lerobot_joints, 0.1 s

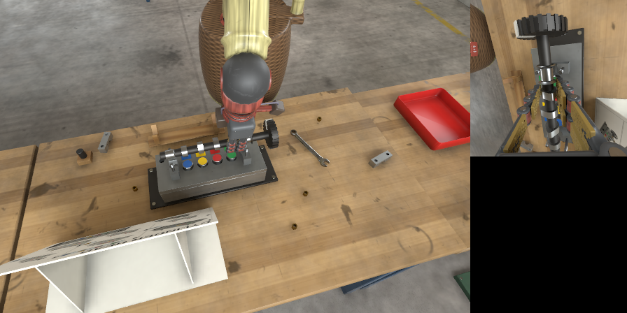R joints -6 31 18 86 -6 62 81, 591 39 157, -29 -12 -95, 90 30 -31, 29. Torso joints 253. Base. Camera 1027 107 705, -57 -8 -82, -14 99 -1
{"j1.pos": -6.4, "j2.pos": 31.1, "j3.pos": 18.4, "j4.pos": 85.5, "j5.pos": -5.7, "j6.pos": 62.1, "j7.pos": 81.1, "grip.pos": 22, "t1.pos": 253.3, "forward.pos": 0.0, "left.pos": 0.0, "turn_left.pos": 0.0}

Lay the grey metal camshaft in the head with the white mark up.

{"j1.pos": -6.4, "j2.pos": 31.5, "j3.pos": 18.8, "j4.pos": 85.4, "j5.pos": -5.6, "j6.pos": 61.1, "j7.pos": 81.1, "grip.pos": 9, "t1.pos": 253.7, "forward.pos": 0.0, "left.pos": 0.0, "turn_left.pos": 0.0}
